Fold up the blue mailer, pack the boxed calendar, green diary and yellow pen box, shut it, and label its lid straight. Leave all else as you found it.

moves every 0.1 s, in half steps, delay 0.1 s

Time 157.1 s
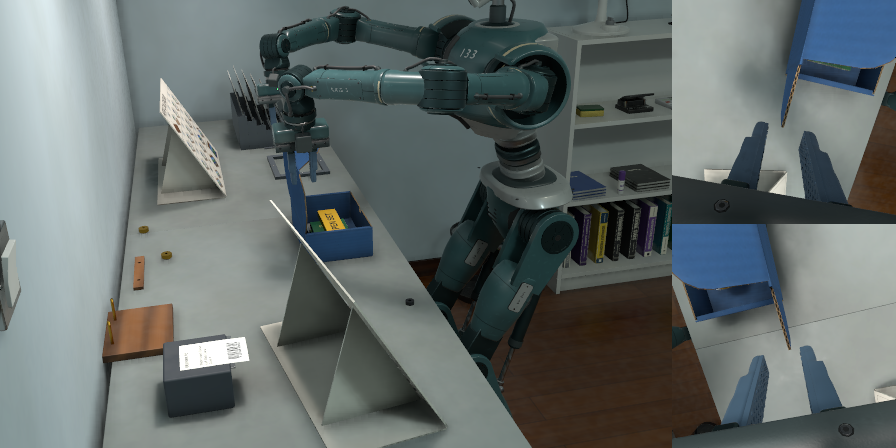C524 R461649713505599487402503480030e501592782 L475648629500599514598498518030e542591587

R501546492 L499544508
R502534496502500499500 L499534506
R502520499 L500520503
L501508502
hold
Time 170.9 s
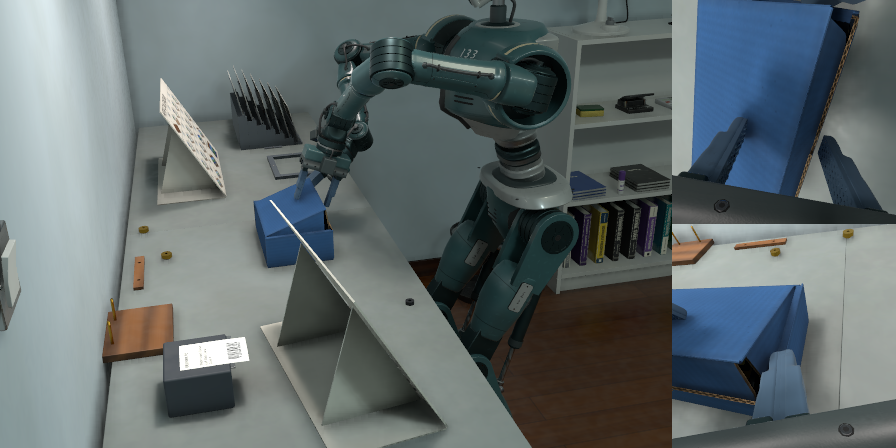C524 R469683703427551455447500585000e506616792 L477679677466594493592535518066e523586624

hold
R500504507
R502490516505500496500 L504506502500500497508e499498506
R500470533509498498500 L510510503503500485500e498506501
R493452550514496502500 L515512503505500474500
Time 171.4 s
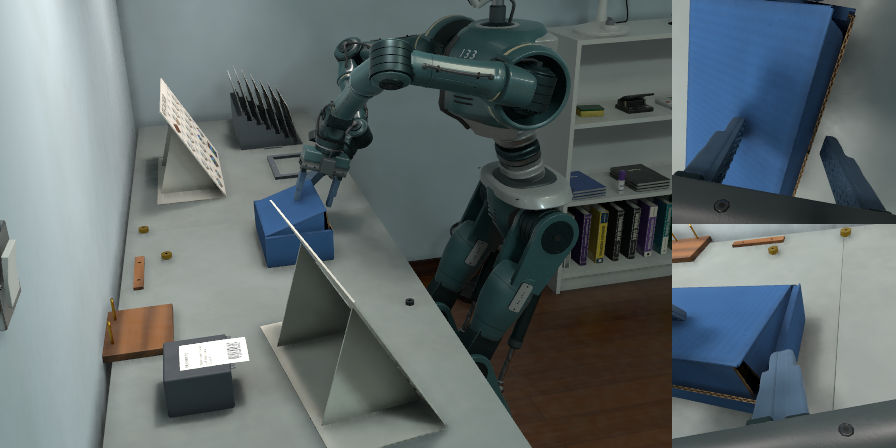C524 R469682705428553456447499585000e506615794 L478679677469595494593532518074e523586624

R485456569522496503500e541458557 L512516503505500474500
R478466583531494504500e553470565 L510518503504500479500
R471476590535492506500e556480563 L507520502503500488500
R466486594536492505500e556490553 L504522502
R460496596538492506500e551496544 L503520500
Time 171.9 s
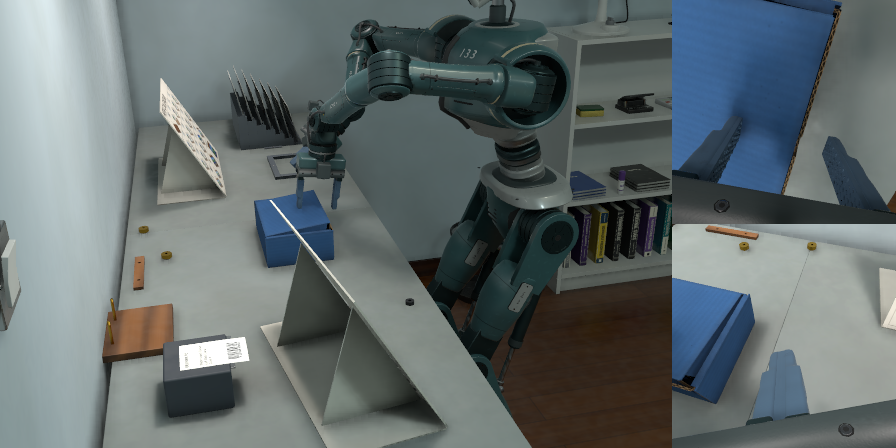C524 R463672727428561466443475578000e518605809 L480683678486599497597514520075e522591623

R456502594538492506500e540496532 L503518500
R453504594539492505500e535500526 L501516502
R455504595539490505500e529498518 L500512500e500506503
R456506594538490506500e525498516 Le498506504
R455506595538492506500e520502513
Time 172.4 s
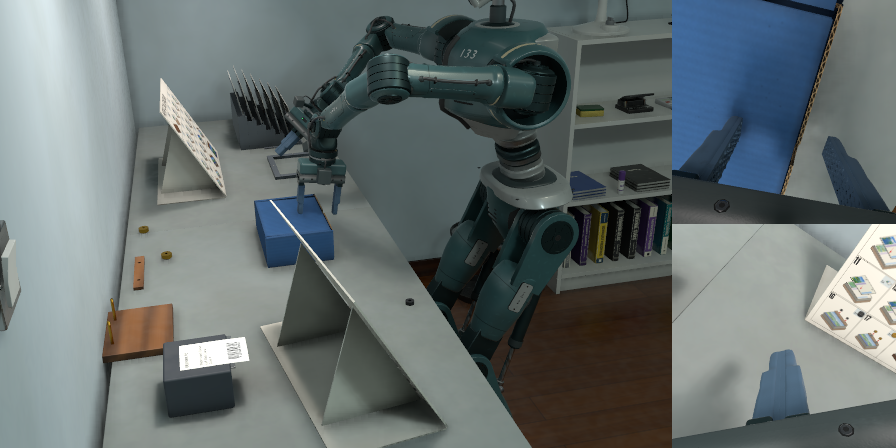C524 R451672753427566483438447558000e530605818 L480686678485599497597515520074e521593624

R455506595539492505500
R455506595539492505500
R455504595538492506500 L500496500
R456502594538492506500 L502484499
R457502588535492506500 L504466495
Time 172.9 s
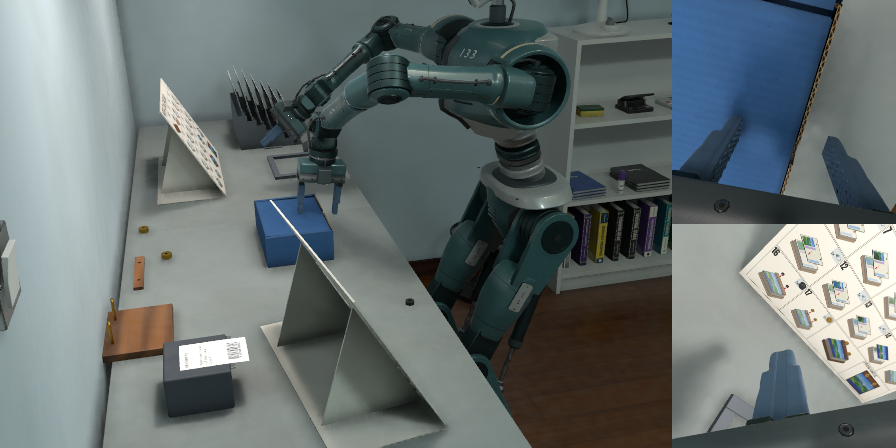C524 R439674779424565501438428530000e534605820 L480686678486599497597514519074e521593623

R462502579532494506500 L510454487502500499500
R474502558525496503500 L522458466505500496500
R484500538517498502500 L536468445509500496460
R492500516 L545478428511500494460e543478412
R498500504 L552484417512500493460e554484406
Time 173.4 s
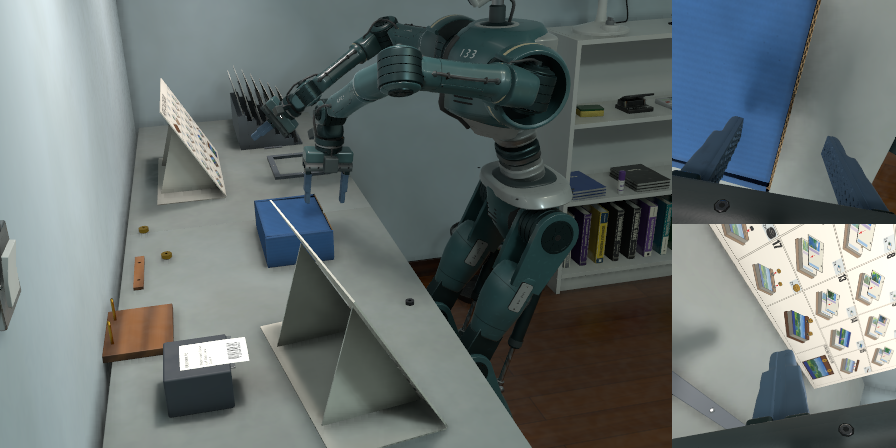C524 R431674796422561512439421509000e533605820 L486676668488599502597511520068e526587612

L554486419512498493460e563492404
L550488424511498494460e566498412
L537492444509500496460e551502438
L523496465506500495463
L511500481
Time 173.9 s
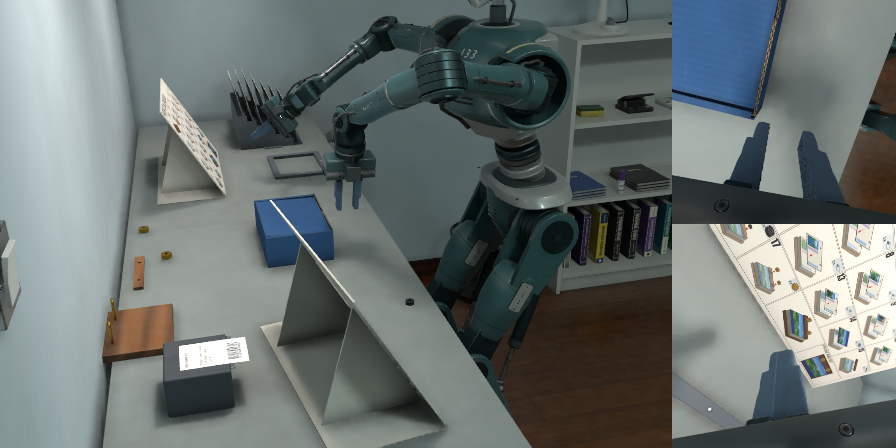C524 R431674796422561512440421509000e533605820 L499672649493599512598505522023e542585589

L504500495
hold
hold
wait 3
R499500498
hold
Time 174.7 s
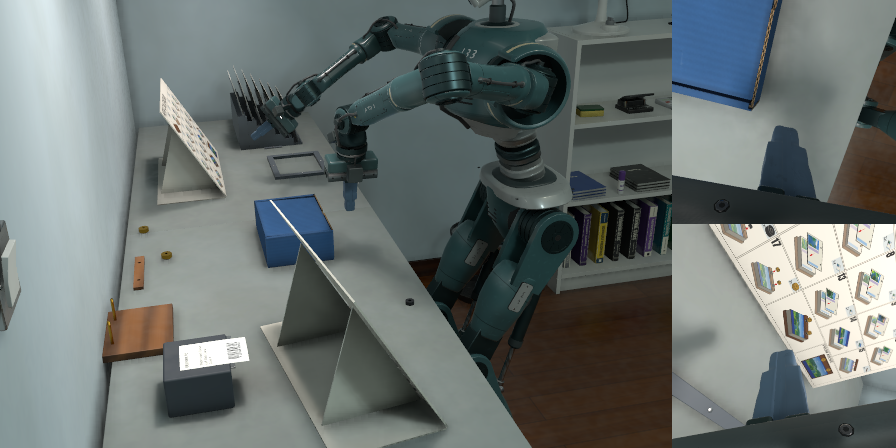C524 R431674796422561512440421509000e533605820 L500672648494599513598503522000e544585587

hold
hold
B501501503
B503504510
B506508520
B510512530
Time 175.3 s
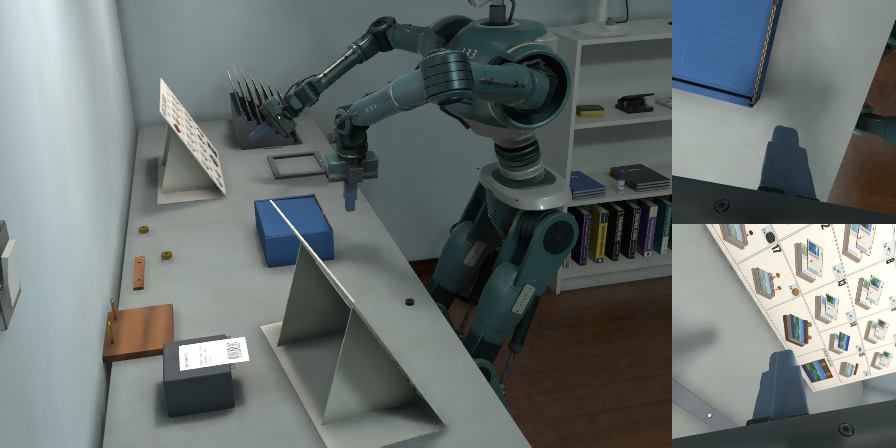C524 R429674793422561511439421509000e531605818 L500672646494599512597503523000e545585585

B512517540
B515521550
B517524558
B518526564
B519529569
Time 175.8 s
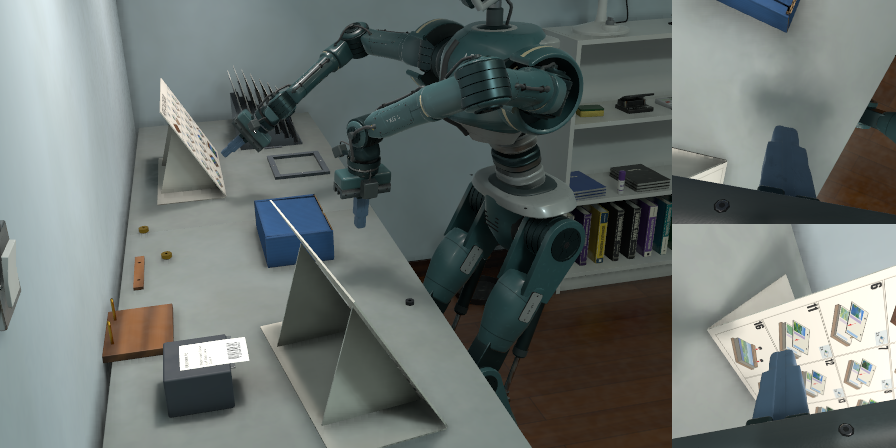C524 R411674753421561498439421498000e507605794 L506672619492599511592503539000e560585567

B521531573
R502500499 B522532576
B522532578
B522532577
B521532575
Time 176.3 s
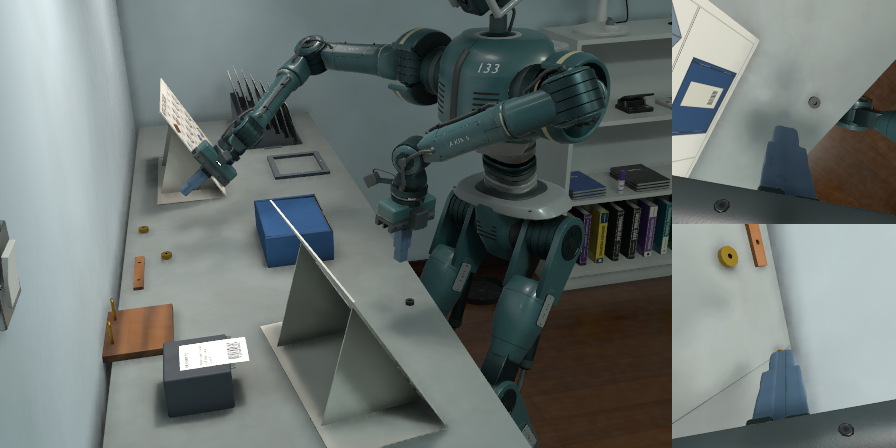C524 R397675679425561476442421481000e478605746 L525672577489599509577503563000e593585543

B520530572
B519528569
B518526562
B517523555
B514519547
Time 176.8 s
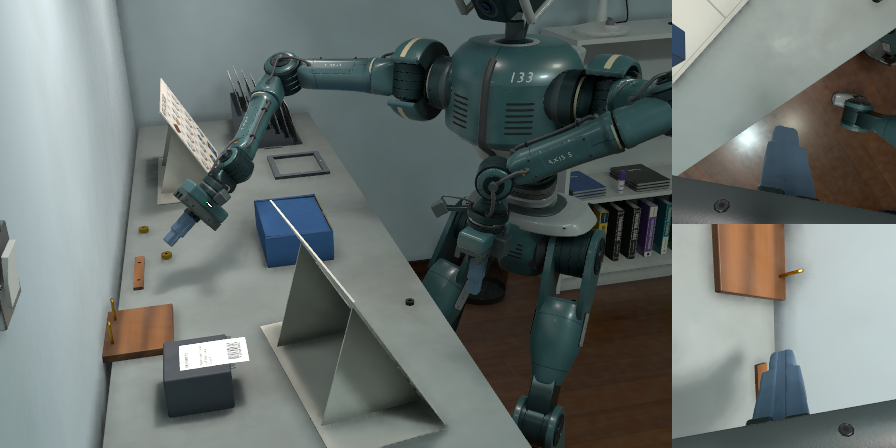C524 R404674607434561457449421466000e464605694 L555672544487599505558503582000e629585529

B511515538
B508511528
B505507518
B503503508
hold
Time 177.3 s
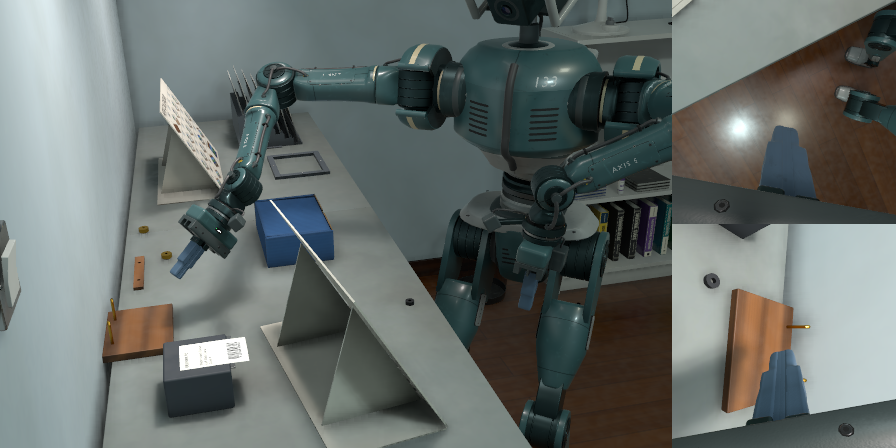C524 R415674574440561448454421460000e462605667 L572672531486599504546503589000e648585526

hold
hold
hold
R492510483502500499500
R482522463503500498500e495510454 Le500500500
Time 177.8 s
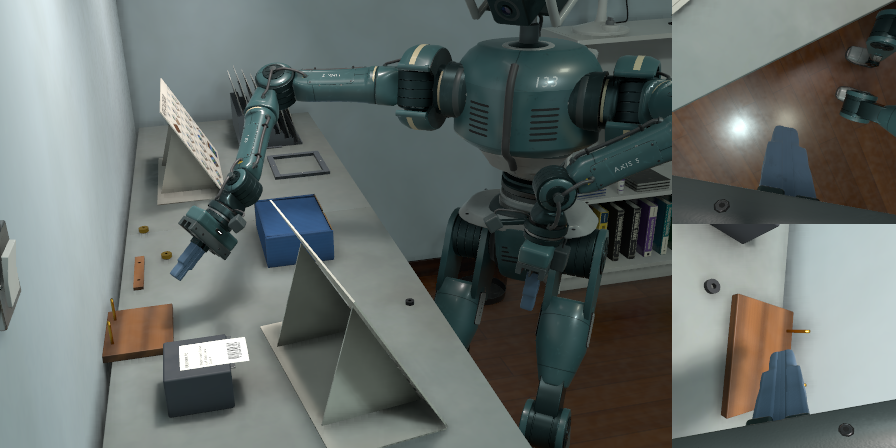C524 R415674573440561448454421460000e462605667 L572672531486599503546503589000e648585526

R473536442504500495500
R467548427507502492500
R464550420507502492500
R463548422505502494500e517532387
R469548436504500495500e523542402
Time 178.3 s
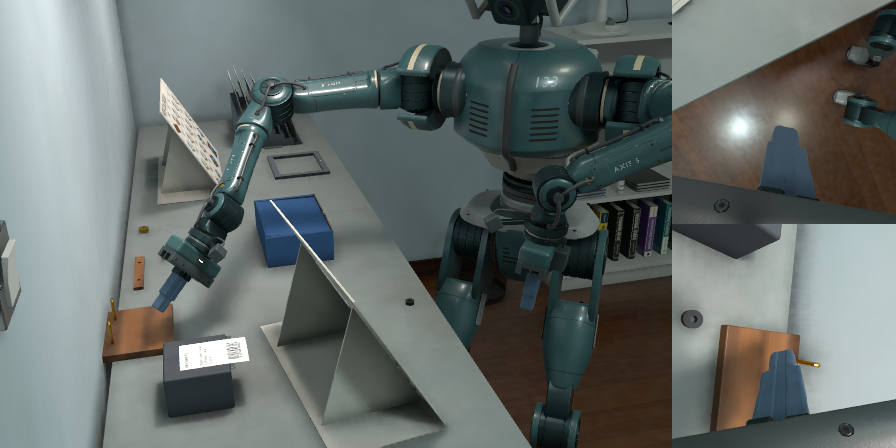C524 R407685557443567451450425456000e461609644 L572672531486599503546503589000e648585526

R475546451502500496500
R479542466
R483538481e524550456
R486530501e515538486
R489520519
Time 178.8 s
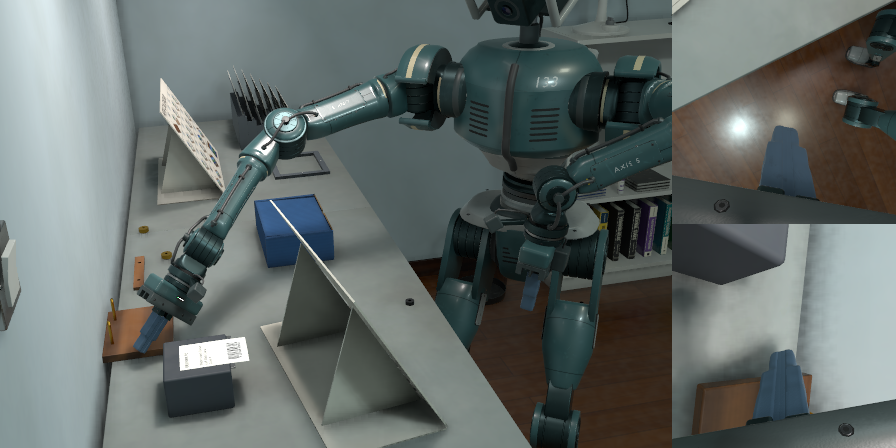C524 R401697545446570453447428455000e469621623 L572672531486599503546503589000e648585526

R496508531
R502502539
R504502545
R506502544
R507502542
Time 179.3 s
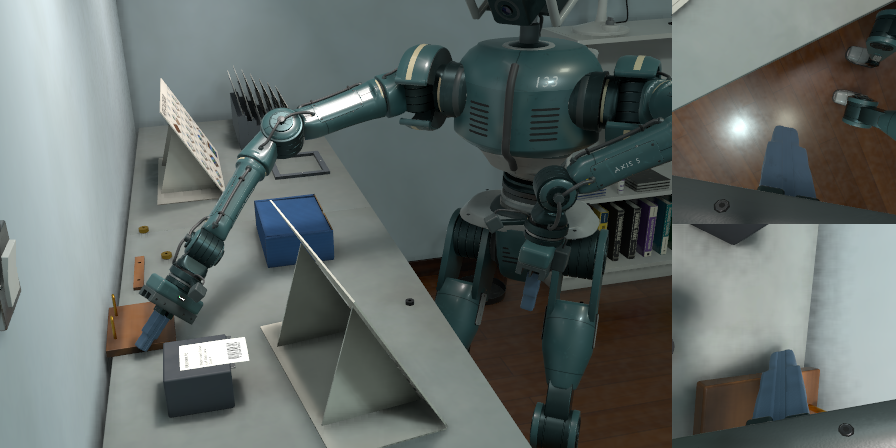C524 R400700553445569453447428455000e466621631 L572672531486599503546503589000e648585526

R508500540
R510494530
R516484518
R526466505
R535452496
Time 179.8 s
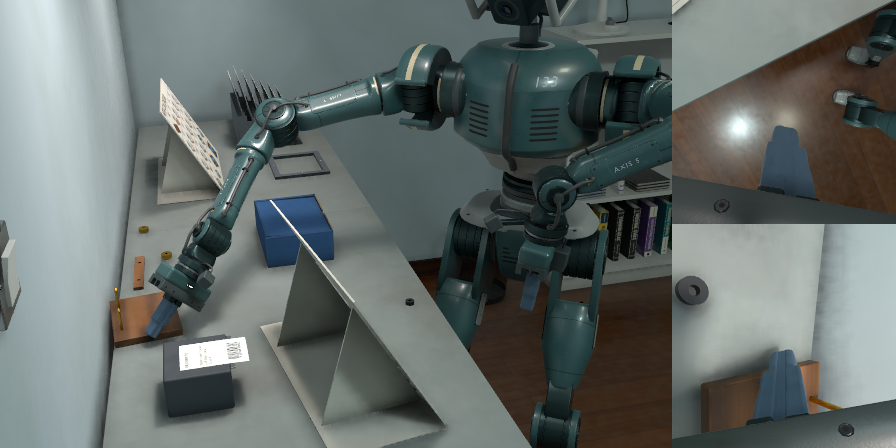C524 R403698562445569453447428455000e463618643 L572672531486599503546503589000e648585526

R534452494e493472520
R529466498
R516482498
R504494499
R500500500
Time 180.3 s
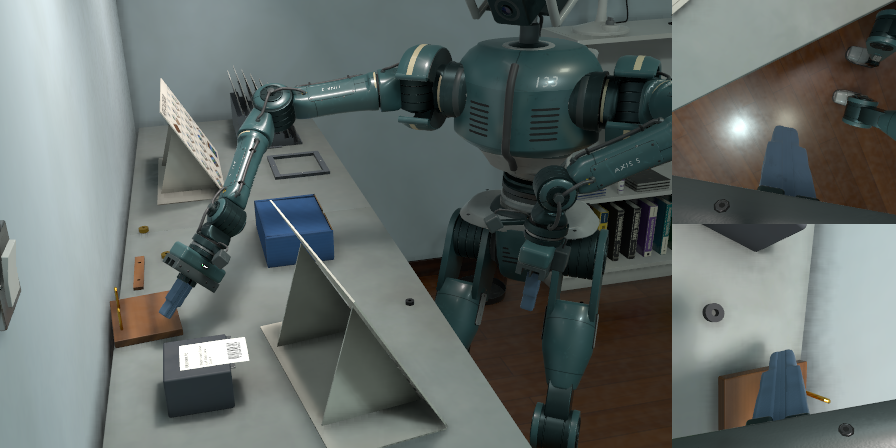C524 R410688561445569453447428455000e461612649 L572672531486599503546503589000e648585526

hold
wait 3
R500502503
hold
R500500500
hold
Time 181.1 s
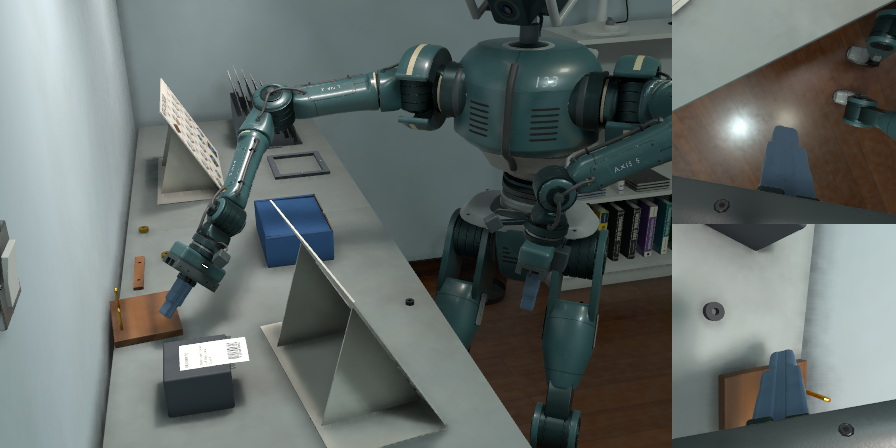C524 R410688562445569453447428455000e461612650 L572672531486599503546503589000e648585526

hold
R507494500498492501526
R517488499497484502500
R528480501494472505500
R540472500490460507500
R550466500489450509500
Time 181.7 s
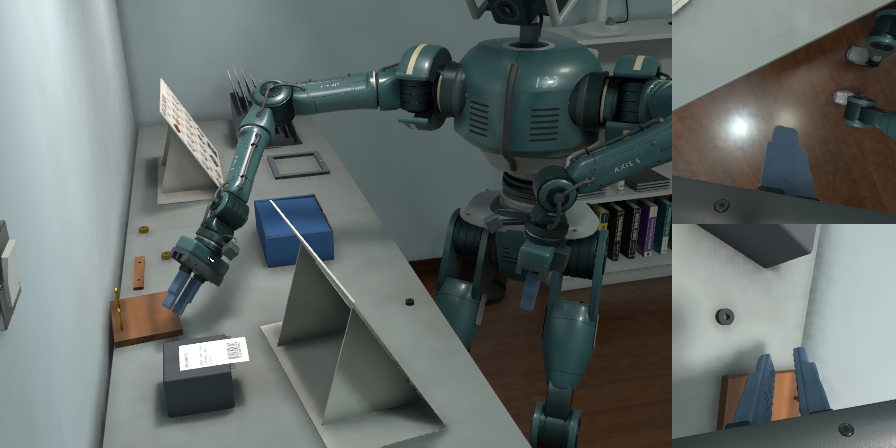C524 R415685562452566442457425450024e461611654 L572672531486599503546503589000e648585526

R557464499489446509500
R561468494485446507500
R561472488482448506500
R563476484479448506500e499478496
R565482480478450501500e498502494
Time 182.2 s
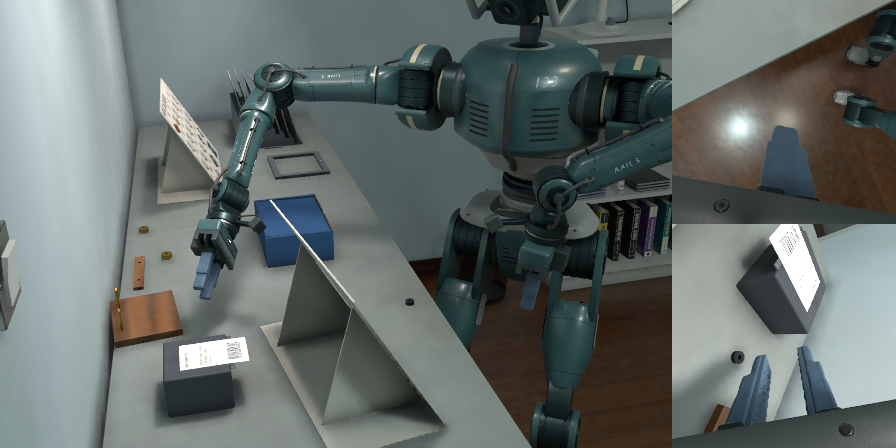C524 R431676560484554417489416447026e461604663 L572672531486599503546503589000e648585526

R564488481480452500500e497516490
R557490482481456502500e499522488 Le500502500
R542492486486468501500e499520486
R527494492490480500500e500512490
R513496497494490499500
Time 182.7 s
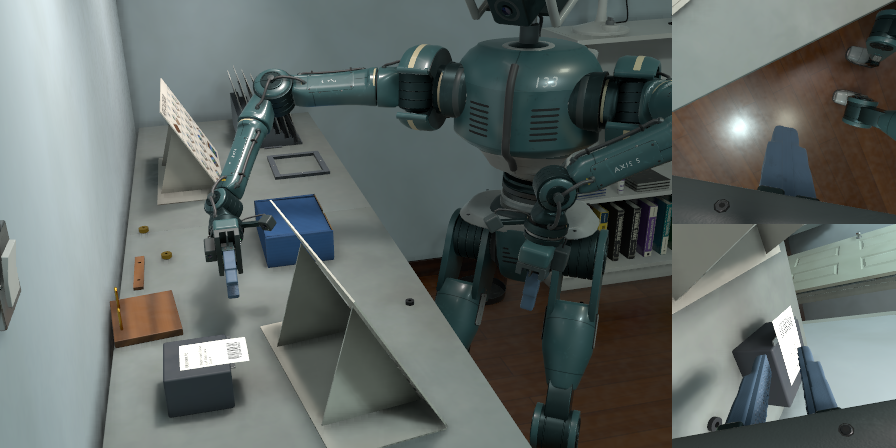C524 R446674555518539410508408461026e461607661 L572672531486599503546503589000e648585526

hold
hold
R500512487490500497500
R502526473479500496500
R501542459467502493500
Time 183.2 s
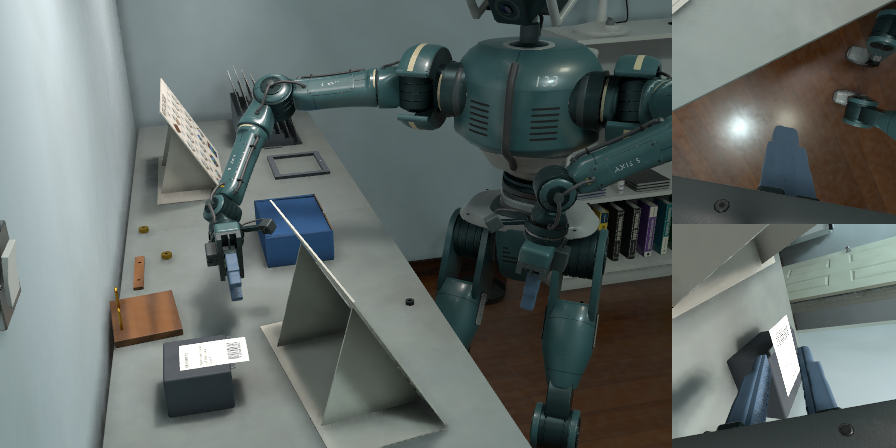C524 R447675553521533408507406468026e461609659 L572672531486599503546503589000e648585526

R501548449458502492500
R506544448465502494500
R508530448476502495500
R508514454488502497500
R508506458
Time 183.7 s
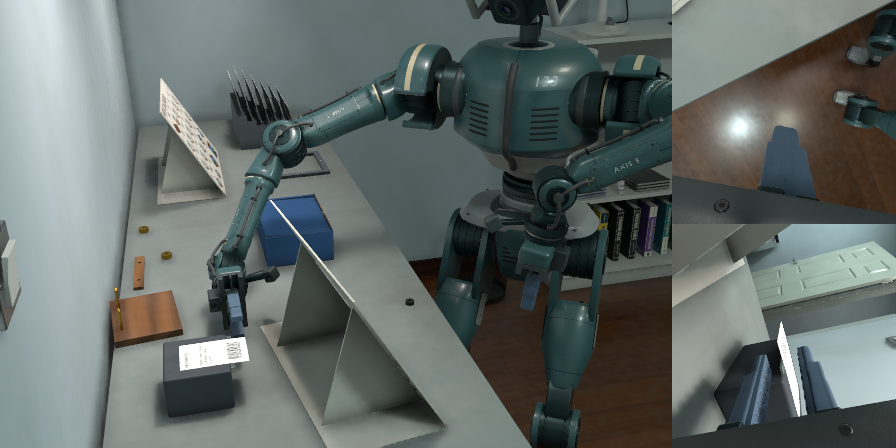C524 R449686539522505403501400496026e466630641 L572672531486599503546503589000e648585526

R506502468
R504500479
R501500492
R500500497
hold
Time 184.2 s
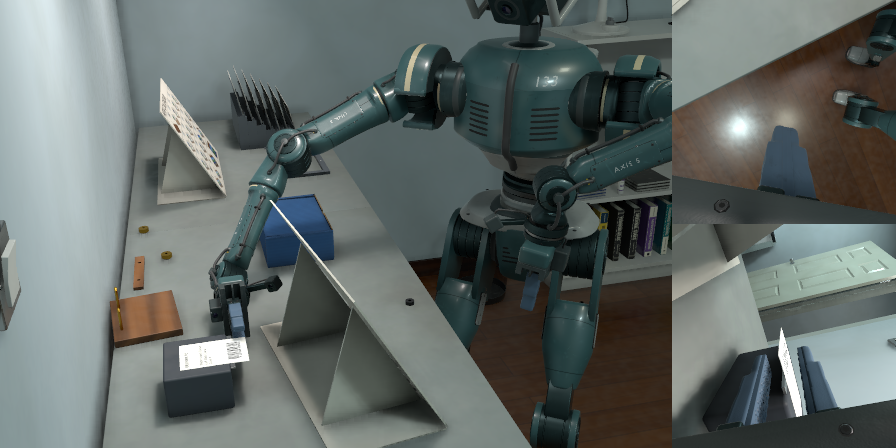C524 R450686533521504402501400496026e469633635 L572672531486599503546503589000e648585526

R500500500498500501500
hold
hold
R502502496
R505504494502500499474
R505502494
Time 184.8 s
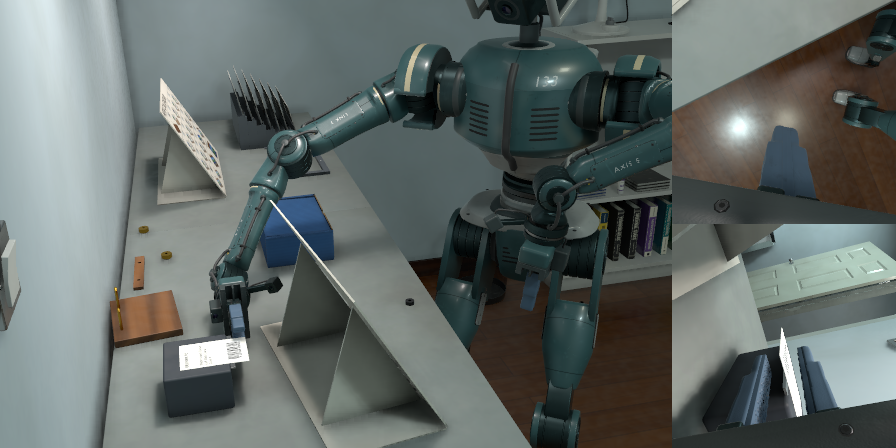C524 R451686533521503402501400497026e469634634 L572672531486599503546503589000e648585526

hold
R500500500
hold
hold
hold
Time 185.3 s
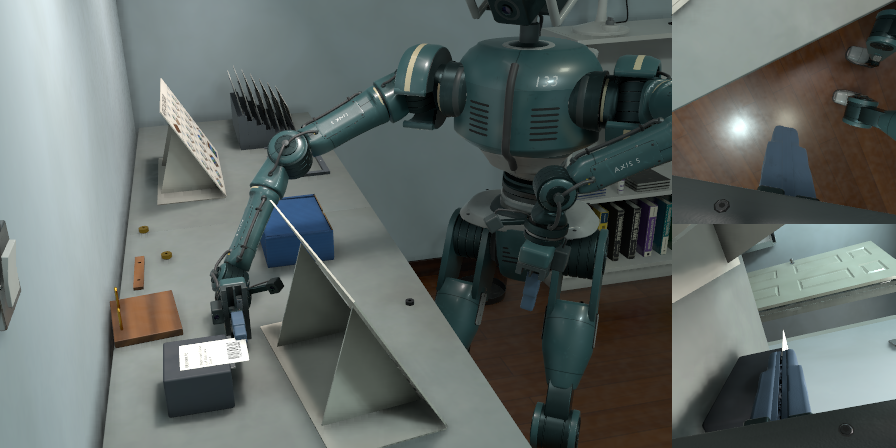C524 R451686532521504402501400496000e469634634 L572672531486599503546503589000e648585526

R500494500
R500484500
R501468502
R504454505
R504440512e476454538
R505436519e478452547
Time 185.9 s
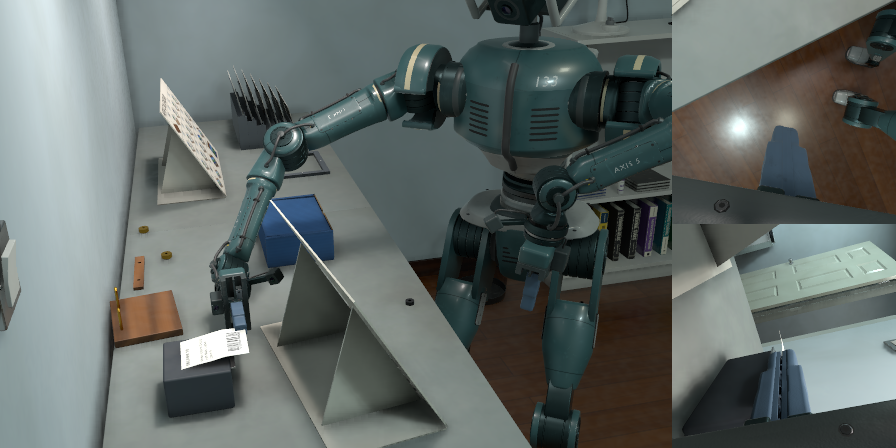C524 R452680532521504402501400496000e466629638 L572672531486599503546503589000e648585526

R499444541e481456557
R491454564
R483466583
R480474593
R479482597
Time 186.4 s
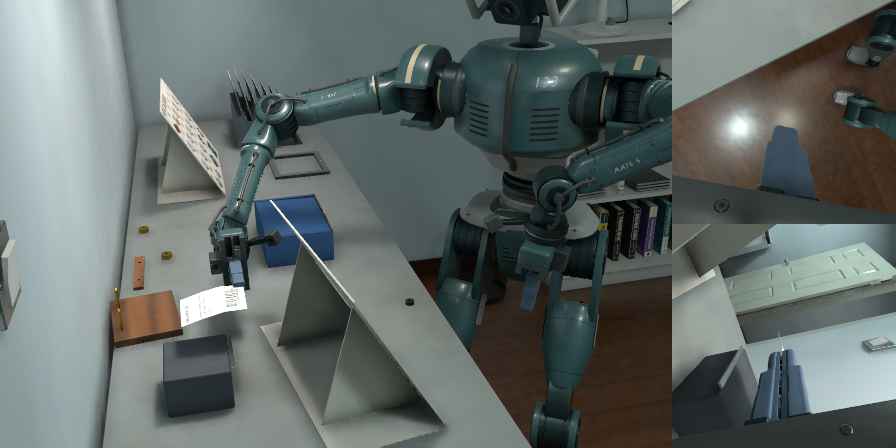C524 R450666546521504402501400496000e462618656 L572672531486599503546503589000e648585526

R478488600
R478492600
R477492598
R479492597
R481494590
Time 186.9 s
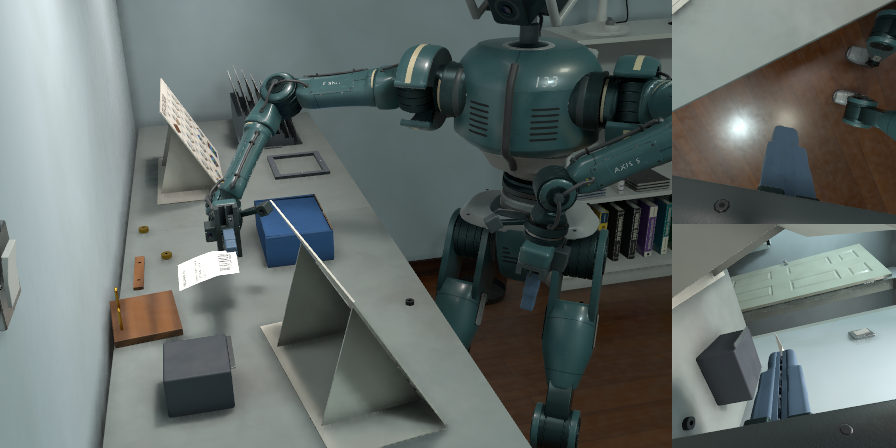C524 R444662574521504402500400496000e464612676 L572672531486599503546503589000e648585526

R485494569
R490496546
R494498522
hold
hold
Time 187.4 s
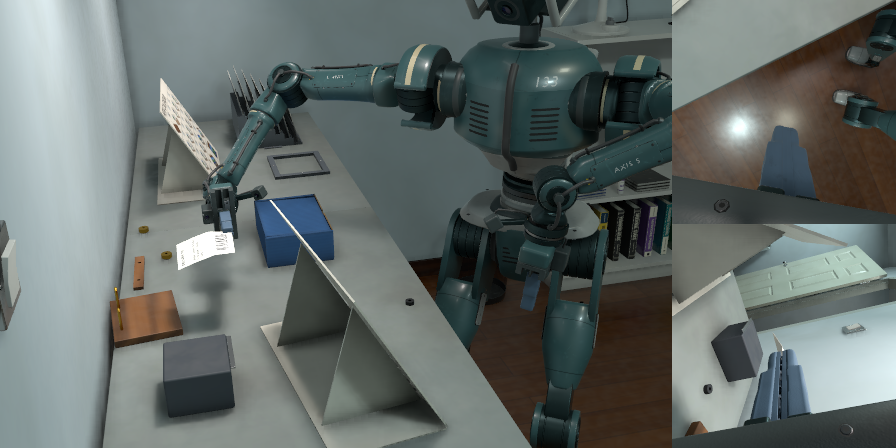C524 R440661590521504402500400496000e468609685 L572672531486599503546503589000e648585526

hold
B499499497
B497496490
B494491479
B491486468
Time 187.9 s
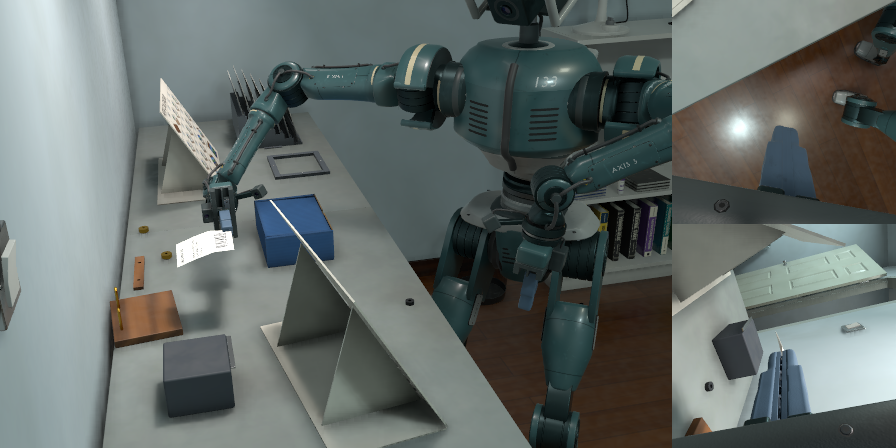C524 R439661593520504402500400496000e468609688 L571672532486599504547503588000e646585526

B488482458
B485479449
B482476441
B480473435
B479471430
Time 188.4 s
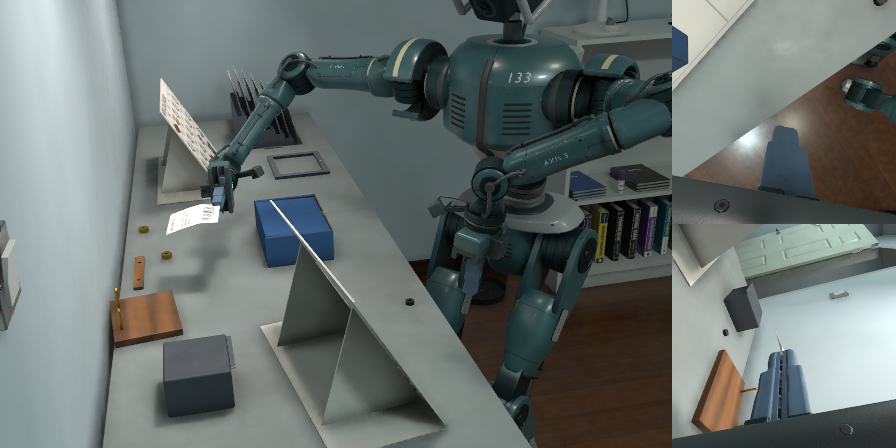C524 R428661632503504400499400496000e473609720 L548672549487599506562503579000e621585530

B477470426
R500500500 B476469423
B476469422
B477469424
B478471427
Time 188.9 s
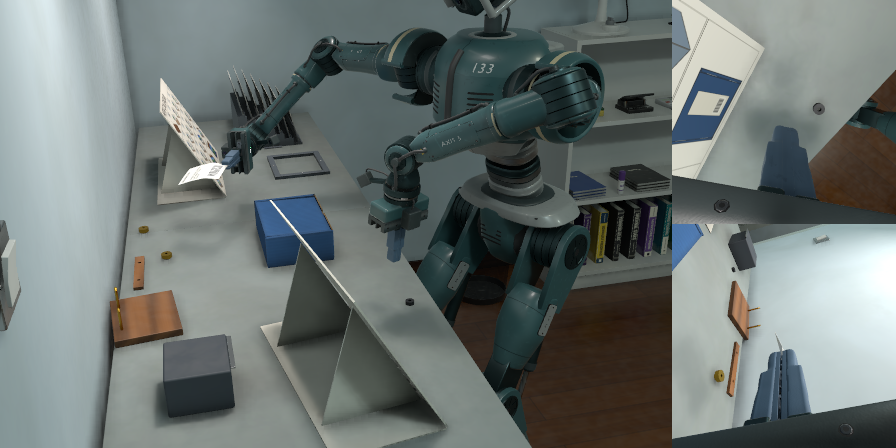C524 R426661699474504403498400497000e494609771 L517672586490599509581503558000e581585547

B479472431
B481474436
B483477443
B486480451
B489484461
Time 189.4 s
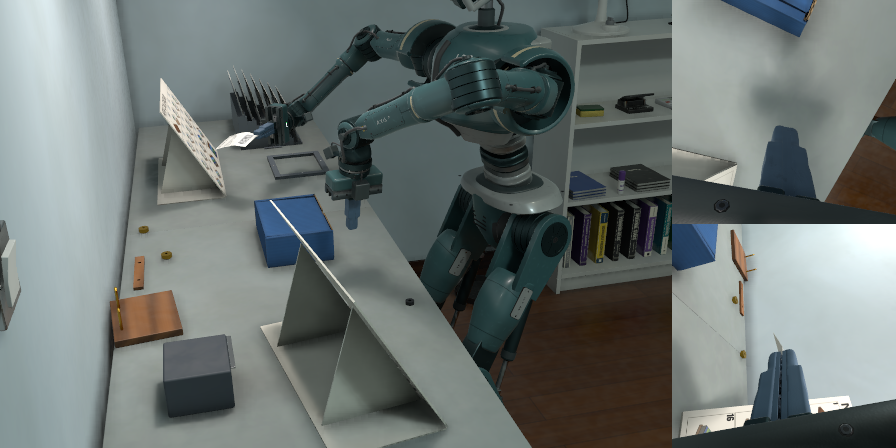C524 R440661758450504413497400497000e524609810 L499672625492599511594503535000e552585571

B492488471
B495492481
hold
hold
hold
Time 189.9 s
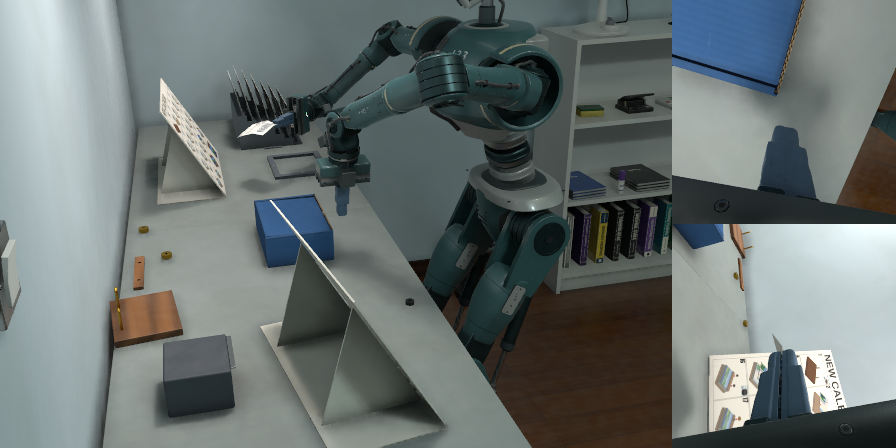C524 R449661779442504419497400497000e538609822 L495672641493599512597503526000e542585581

hold
hold
R505500486500496500500
R510502467499492498500
R516504442499486496500
